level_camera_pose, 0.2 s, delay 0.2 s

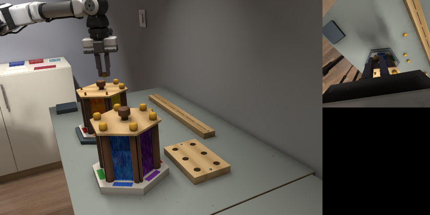R -212 218 947, 0 100 0, 100 0 4, 16. Base. Camera 388, -2 35 93, 100 5 0
R447555487500600500600500504016 B500500500

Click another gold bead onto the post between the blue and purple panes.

R443553472500600500600500504000
